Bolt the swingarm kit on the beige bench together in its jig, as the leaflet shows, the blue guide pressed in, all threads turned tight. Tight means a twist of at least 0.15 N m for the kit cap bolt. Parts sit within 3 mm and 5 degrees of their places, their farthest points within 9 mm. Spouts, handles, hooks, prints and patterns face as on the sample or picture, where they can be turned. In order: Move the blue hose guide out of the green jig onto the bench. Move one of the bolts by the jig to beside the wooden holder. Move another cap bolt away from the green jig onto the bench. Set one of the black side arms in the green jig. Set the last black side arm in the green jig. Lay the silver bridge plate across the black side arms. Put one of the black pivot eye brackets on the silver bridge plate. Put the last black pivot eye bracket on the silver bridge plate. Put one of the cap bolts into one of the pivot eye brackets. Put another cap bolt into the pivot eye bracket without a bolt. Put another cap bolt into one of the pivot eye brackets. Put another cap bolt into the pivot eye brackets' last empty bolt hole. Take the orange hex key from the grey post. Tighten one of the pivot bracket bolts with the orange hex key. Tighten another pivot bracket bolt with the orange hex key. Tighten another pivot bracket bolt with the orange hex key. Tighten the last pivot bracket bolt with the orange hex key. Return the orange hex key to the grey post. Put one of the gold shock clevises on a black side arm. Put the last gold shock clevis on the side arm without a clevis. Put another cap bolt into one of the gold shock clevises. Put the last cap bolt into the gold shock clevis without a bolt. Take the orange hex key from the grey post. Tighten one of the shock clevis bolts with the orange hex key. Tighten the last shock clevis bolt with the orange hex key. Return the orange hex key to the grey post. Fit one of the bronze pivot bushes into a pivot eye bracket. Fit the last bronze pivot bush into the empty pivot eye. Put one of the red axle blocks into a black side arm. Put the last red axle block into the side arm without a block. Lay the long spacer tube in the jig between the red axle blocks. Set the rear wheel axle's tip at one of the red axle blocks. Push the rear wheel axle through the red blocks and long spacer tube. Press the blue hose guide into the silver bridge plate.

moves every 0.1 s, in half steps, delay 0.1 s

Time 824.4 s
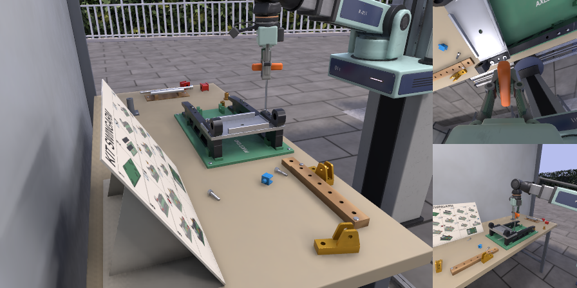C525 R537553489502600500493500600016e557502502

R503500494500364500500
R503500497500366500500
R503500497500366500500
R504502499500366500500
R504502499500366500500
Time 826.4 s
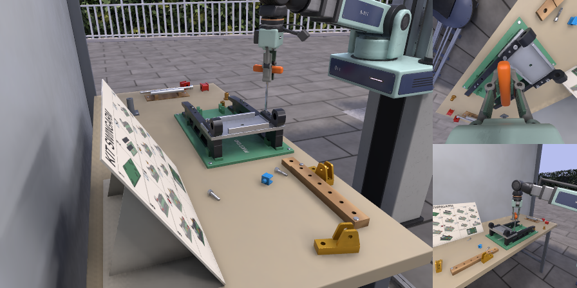C525 R539555488498600501447500415016e561503502

R497502497500634500500
R496502499500636500500
R496500499500634500500
R494500500500634500500
R494500500500634500500
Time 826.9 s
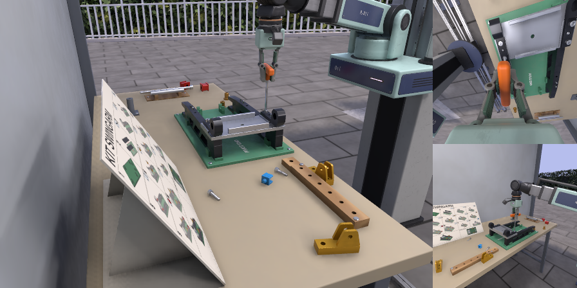C525 R538555488500600502400500499016e559503500

R496500501500636500500
R497500503500636500500
R497502503499634501500
R497500503500634500500
R499500504500634500500
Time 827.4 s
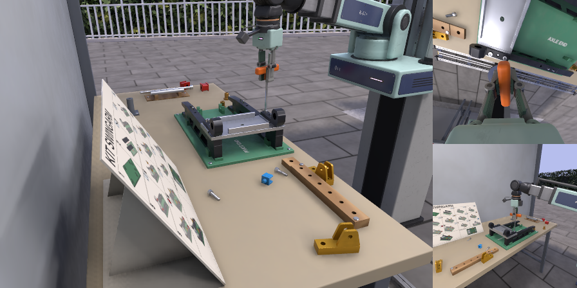C525 R538555488502600501445500584016e557503501

R499500504500634500500
R500500506500634500500
R501500504500634500500
R501500504500636500500
R503500503500636500500
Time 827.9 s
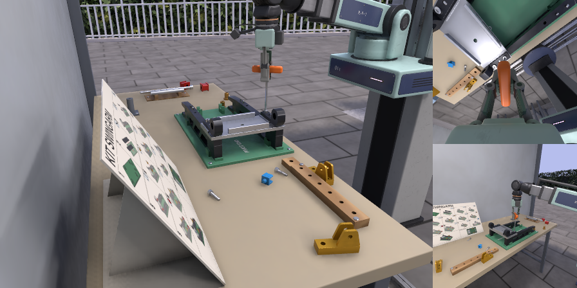C525 R538555489502600499541500591016e557503503

R503502503500636500500
R503502503500634500500
R504500501500634500500
R504500501500634500500
R506502500500634500500
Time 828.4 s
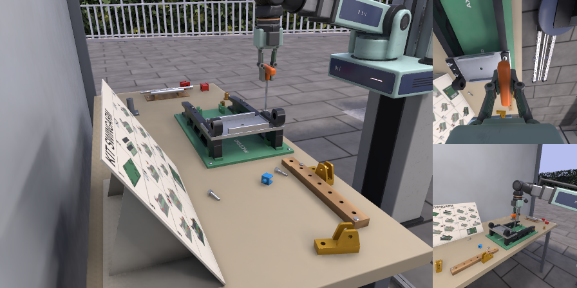C525 R538555490501600498599500514016e558503504

R504500499500634500500
R504500499500628500500
R503500497500590500500
R501500499500548500500
hold
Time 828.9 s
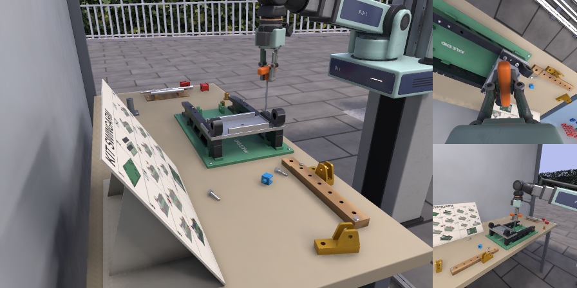C525 R539555490499600498574500433016e560503504

hold
hold
R500500500499488501500
R500498500499480501500
R500492500500480500500
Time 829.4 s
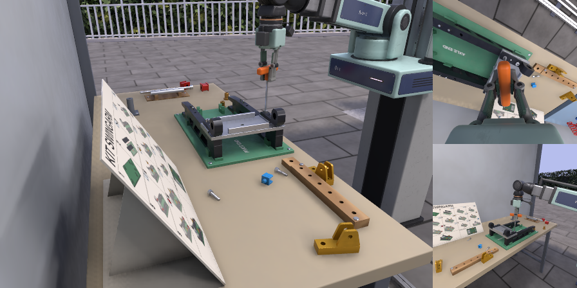C525 R539555490498600498574500433016e560503504

R499486501500482500500
R499486501500452500500
R497492503500412500500
R496498501500380500500
R494500500500370500500
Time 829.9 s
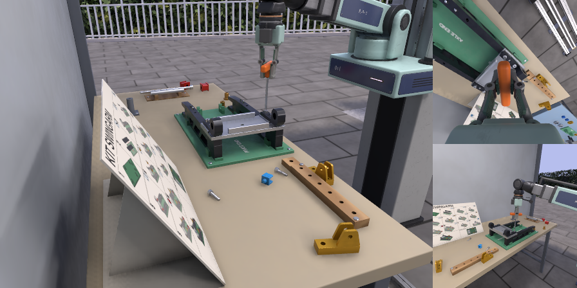C525 R539553490499600498594500465016e560502504

R496500499500366500500
R496500499500366500500
R496500499500366500500
R496500499500366500500
R497500497500366500500
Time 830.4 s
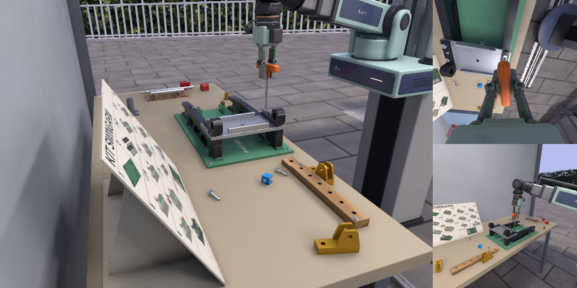C525 R538553490501600498580500560016e558502504

R499502496500366500500
R499502496500366500500
R499500496500364500500
R500500494501364501500
R500500494501366501500
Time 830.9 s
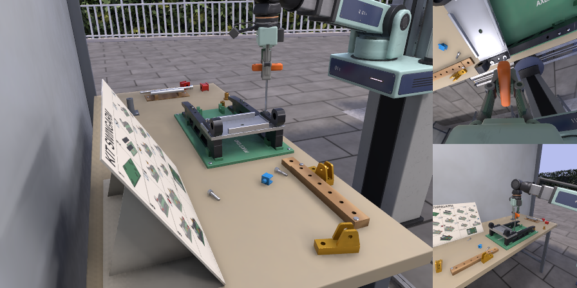C525 R537554489502600500492500600016e557502502

R503500494500366500500
R503500497500366500500
R504500499500366500500
R504500499500366500500
R504500499500366500500
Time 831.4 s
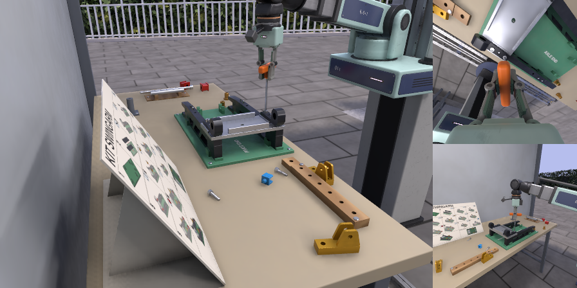C525 R538554488501600502412500547016e558502501

R504500499500364500500
R506500500500364500500
R504500501500366500500
R503502503500366500500
R503502503500366500500
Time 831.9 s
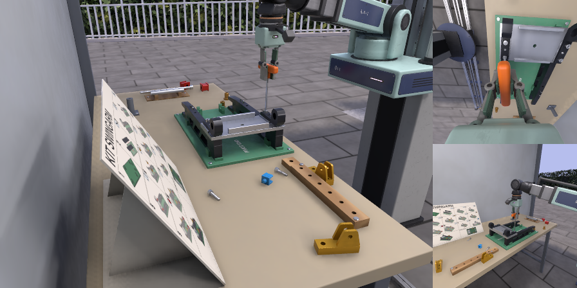C525 R539554488499600502413500450016e560502501

R504502504500366500500
R504500504500372500500
R501502504500410500500
hold
R500506500500496500500
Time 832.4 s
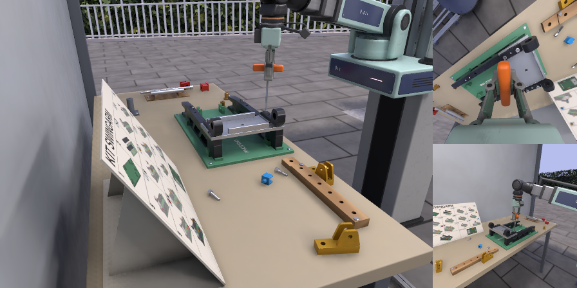C525 R540554489498600500482500402016e561502502

R499506499500524500500
R500506497500564500500
R499502496500598500500
R499502496500624500500
R496502496500632500500
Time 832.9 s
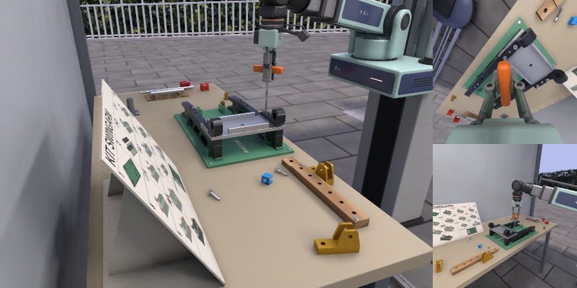C525 R539555488498600501447500415016e561503502

R496502496500634500500
R494502497500634500500
R496502499500634500500
R494502500499634501500
R496502501499636501500
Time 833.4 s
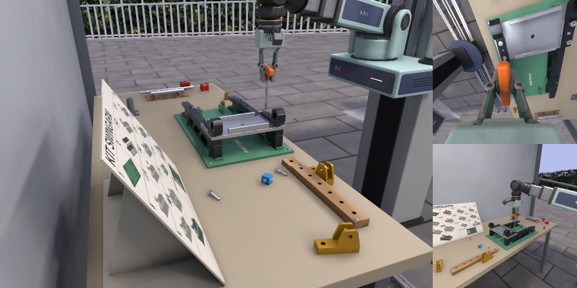C525 R538555488500600502400500499016e559503500

R496502501500636500500
R496502501500636500500
R497502503500634500500
R497500503500634500500
R499500504500634500500
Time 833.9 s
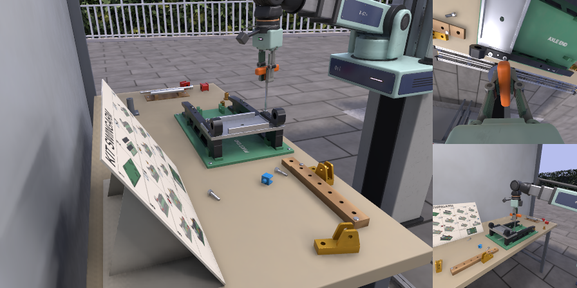C525 R538555488502600501446500584016e557503501

R499500504500634500500
R500500506500634500500
R501500504500634500500
R501500504500634500500
R503500503500634500500
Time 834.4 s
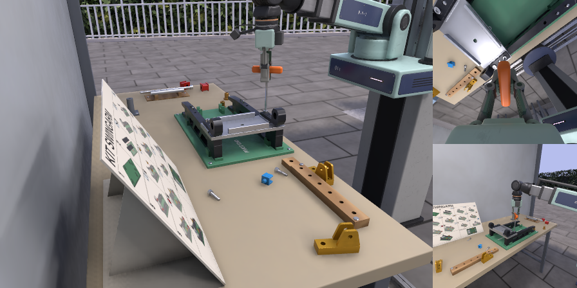C525 R538555489502600499542500591016e557503503

R503502503500634500500
R503502503500634500500
R504500501500636500500
R504500501500636500500
R506500500500636500500
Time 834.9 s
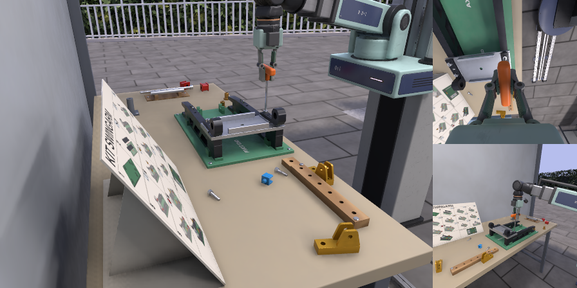C525 R538555490501600498599500513016e558503504

R504500499500634500500
R504500499500626500500
R503500497500590500500
hold
hold
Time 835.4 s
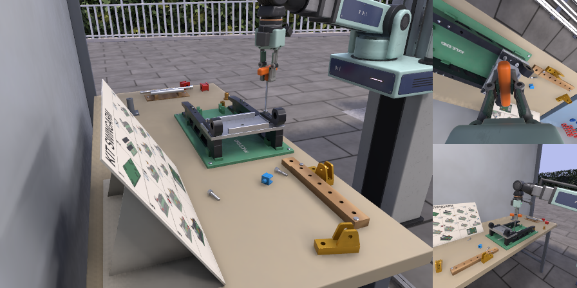C525 R539555490499600498574500433016e560503504

R500500500
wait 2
R500500500499490501500
R500498500500480500500
R500492500500482500500
R500486500500482500500
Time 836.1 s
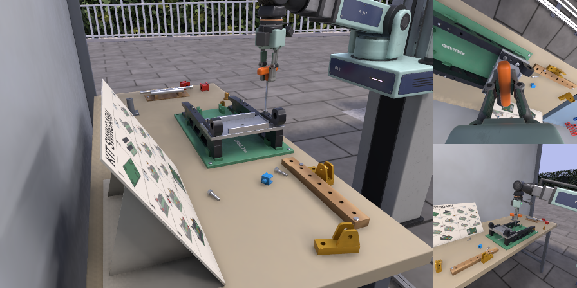C525 R539555490498600498575500434016e561503504

R499486501500452500500
R496492501500412500500
R496498501500380500500
R494500500500370500500
R496500501500366500500
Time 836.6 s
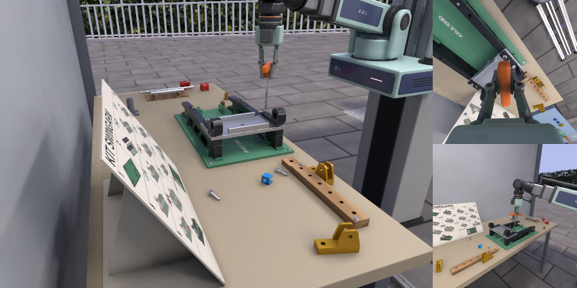C525 R539553490499600498597500474016e560502504

R494500500500366500500
R496500499500366500500
R497500497500366500500
R499500496500366500500
R499502496500366500500
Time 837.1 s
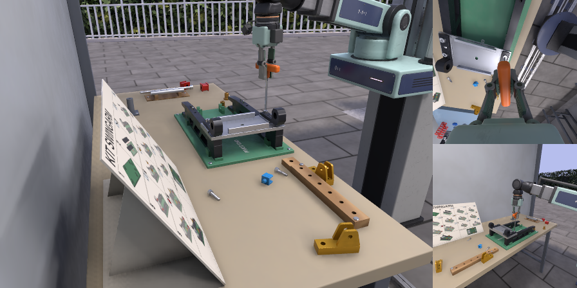C525 R538554490501600498574500567016e558502504

R499502496500366500500
R499500496500364500500
R500500494500364500500
R500500494500366500500
R501500496501366501500
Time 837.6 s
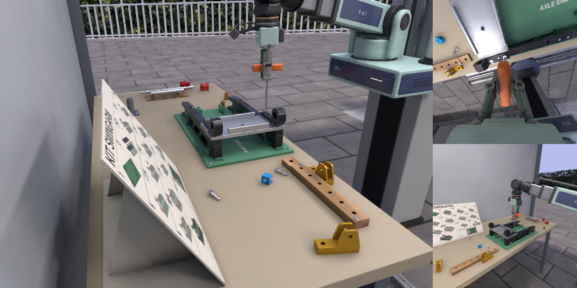C525 R538554489502600500482500598016e557502502

R503500497500366500500
R506500497500366500500
R504500499500366500500
R504500499500366500500
R504500499500364500500
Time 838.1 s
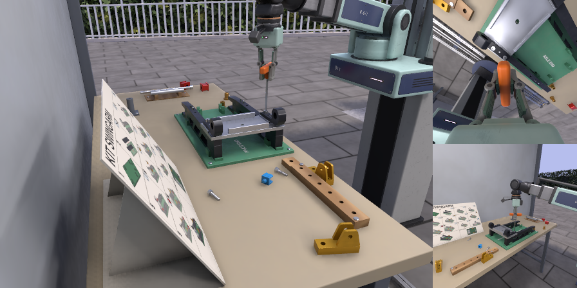C525 R538554488501600502407500538016e558502500

R504500501500364500500
R504500501500366500500
R504500504500366500500
R503502503500366500500
R503502503500366500500
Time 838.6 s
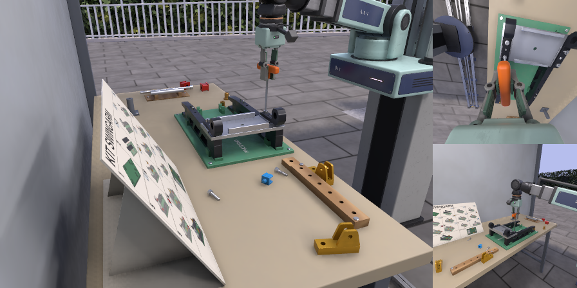C525 R539554488499600502413500450016e560502501

R503502503500372500500
R503502503500410500500
R501502501
R500506500499496501500
R499506499500524500500
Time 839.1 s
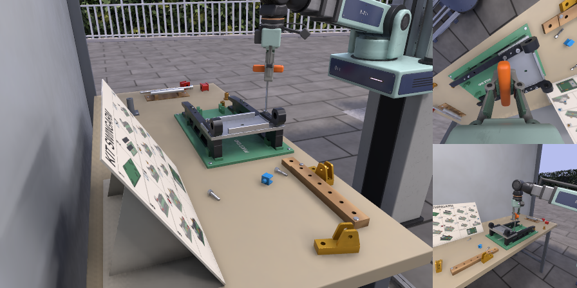C525 R540555489498600500484500401016e561503502

R499506499500564500500
R497502497500598500500
R497502497499624501500
R497502497500632500500
R496502496500634500500
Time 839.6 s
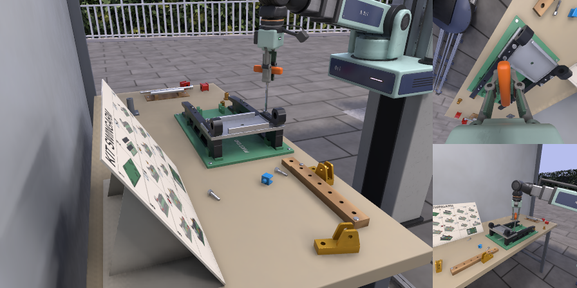C525 R539555488498600501439500421016e561503501

R494502497500634500500
R496502499500634500500
R494502500500634500500
R494502500500634500500
R496502501500636500500
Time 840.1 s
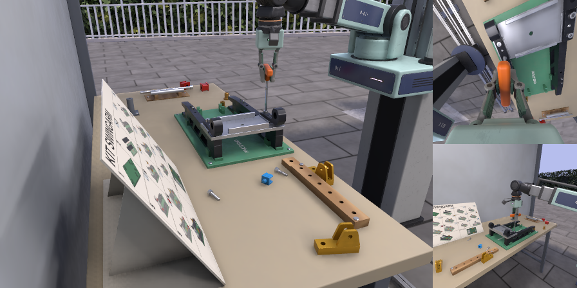C525 R538555488500600502400500509016e558503500

R497502503500636500500
R497502503500634500500
R497502503500634500500
R499502504500634500500
R499502504500636500500
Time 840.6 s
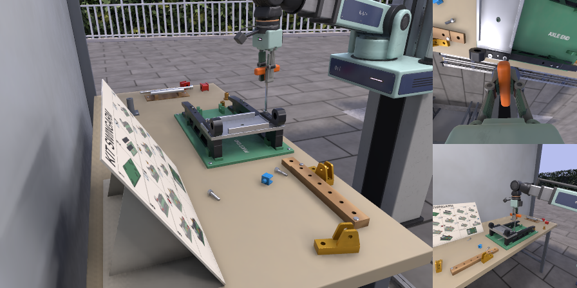C525 R538555488502600501445500584016e557503501

R500502506500634500500
R501502504500634500500
R501502504500634500500
R503502503500636500500
R503502503500636500500
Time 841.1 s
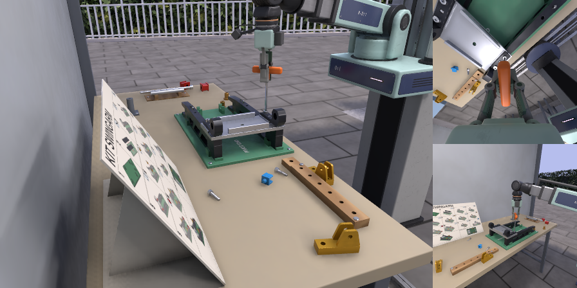C525 R538556489502600499551500586016e557503503

R504502501500634500500
R504502501500634500500
R504502501500634500500
R506502500500634500500
R504500499500634500500
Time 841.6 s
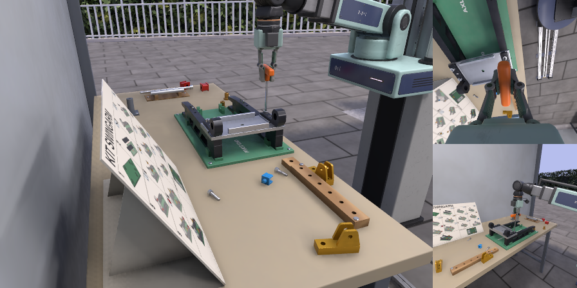C525 R538556490500600498600500503016e559504504

R504500499500628500500
R503500497500590500500
R501500499500548500500
hold
hold
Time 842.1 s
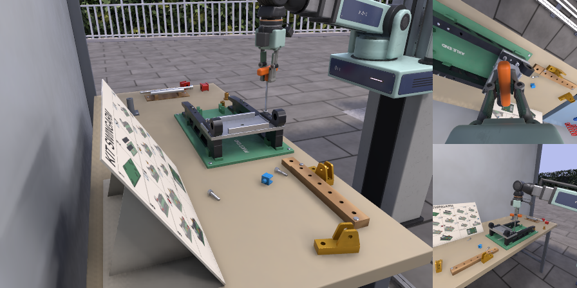C525 R539556490499600498573500432016e560504504

hold
R500500500499490501500
R500498500499480501500
R500492500500480500500
R500486500500482500500
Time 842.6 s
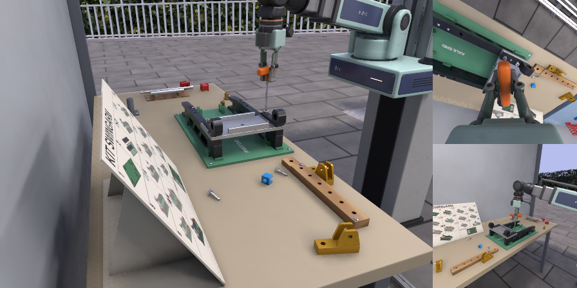C525 R539556490498600498575500434016e561504504

R499486501500458500500
R499492501500424500500
R496498501500396500500
R494500500500386500500
R494500500500384500500
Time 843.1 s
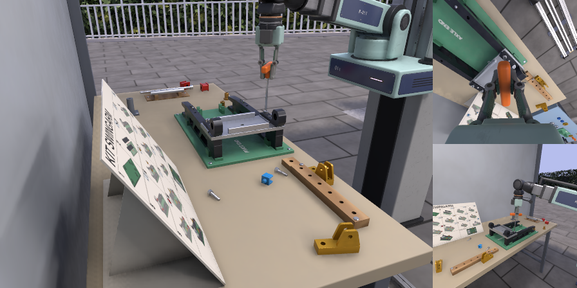C525 R539554490499600498595500469016e560502504

R494500500500384500500
R496500499500384500500
R496500499500384500500
R497500497500384500500
R497502497500384500500
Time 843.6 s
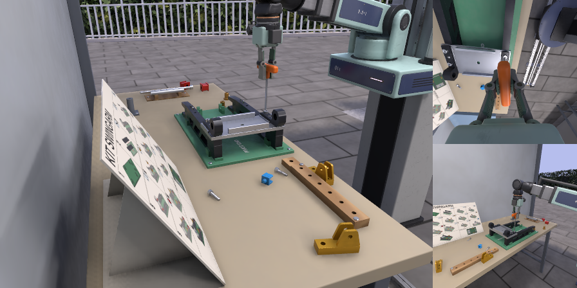C525 R538554490501600498585500553016e558502504

R499502496500384500500
R500502497500390500500
R500504497500422500500
R500506500
R500508500500498500500
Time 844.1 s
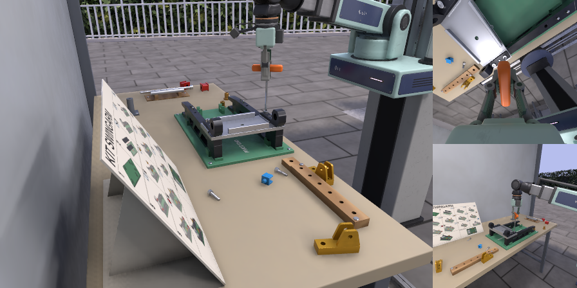C525 R538554489502600499520500598016e557502503

R500508500500524500500
R501506501500558500500
R500504503500588500500
R501502504500608500500
R503502503500610500500
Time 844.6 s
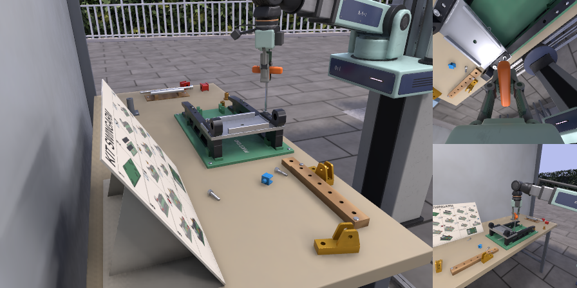C525 R538556489502600499542500591016e557503503

R501502501500582500500
R501502501
hold
hold
hold
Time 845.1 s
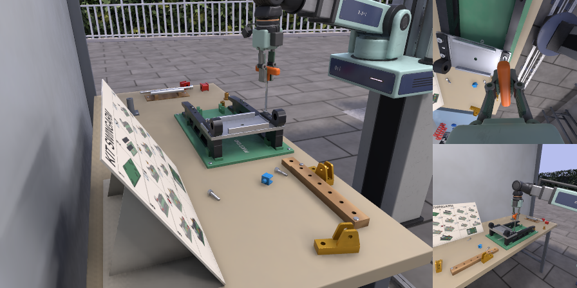C525 R538556490501600498580500560016e558503504

R500502500500520500500
R500502500500532500500
R500502500500530500500
hold
hold
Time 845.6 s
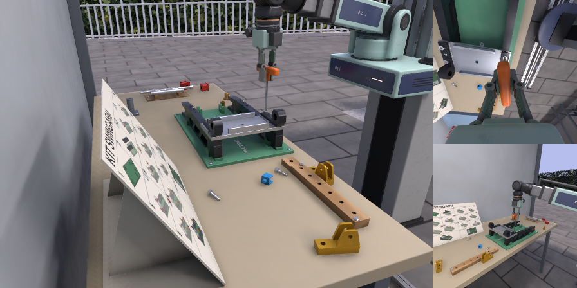C525 R538556490501600498586500550016e558504504

hold
R499502501500496500500
R499502501500488500500
R499502501500486500500
R500500500500488500500
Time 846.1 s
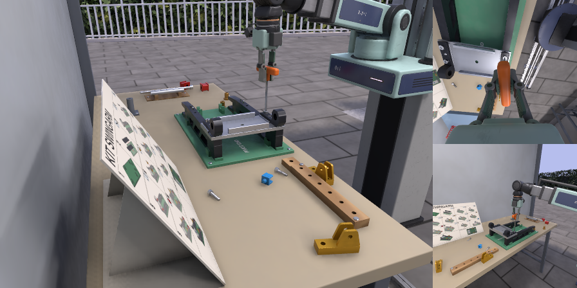C525 R538556490501600498585500552016e558504504

R500496500500492500500
R500490500500494500500
R500484500500494500500
R499480499500492500500
R500478494500490500500
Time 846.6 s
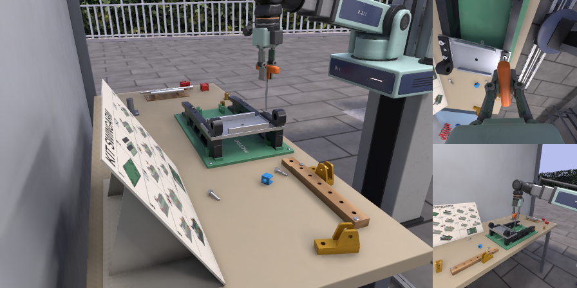C525 R538554490501600498582500557016e558503504

R503480489500486500500
R508484480500480500500
R511488472500472500500
R512492465500466500500
R511494463500464500500
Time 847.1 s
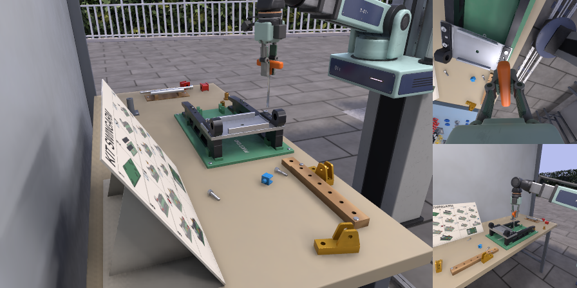C525 R539550486501600498573500568016e558499501

R511498466500466500500
R511502469500468500500
R510506476500476500500
R506506483499476499500
R503504489499448499500
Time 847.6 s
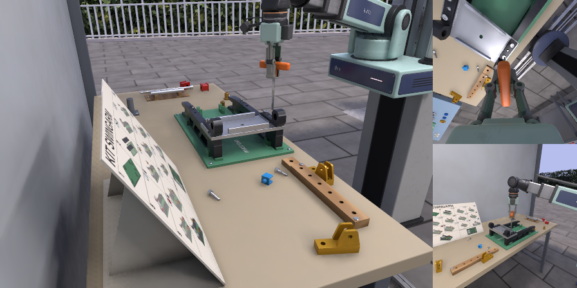C525 R541551479502600499555500584016e560499495

R499502493500414500500
R500502494500386500500
R499500496500378500500
R500500497500374500500
R501500496500374500500
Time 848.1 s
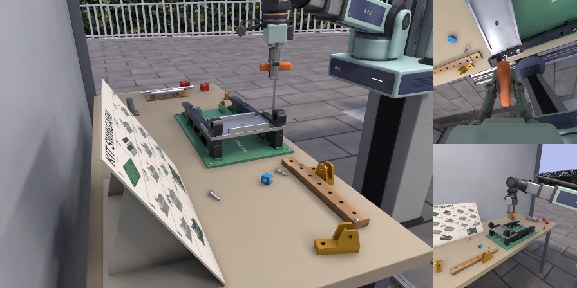C525 R541551478502600500489500599016e559500493

R503500497501374501500
R504500496501374501500
R503500497500374500500
R506500497500374500500
R504500499500374500500
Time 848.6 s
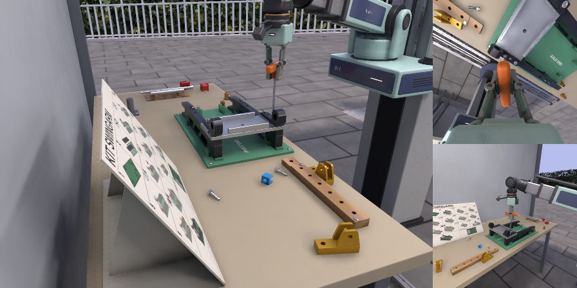C525 R542551477501600502413500549016e560500491

R506498500500374500500
R503498500500374500500
R504500501500374500500
R504500501500374500500
R503500503500374500500
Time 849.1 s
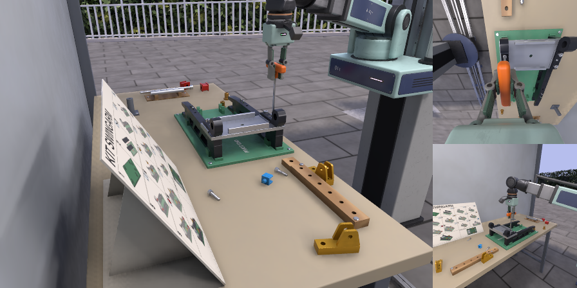C525 R543551477499600502409500458016e562500491

R503498503500374500500
R501500504500374500500
R501500504500374500500
R501500504500374500500
R500500506500374500500
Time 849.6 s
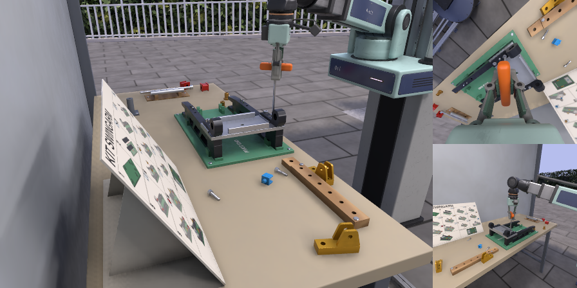C525 R543551478498600500480500402016e563500493

R500498506500380500500
R500500503500416500500
R500500500500456500500
hold
hold
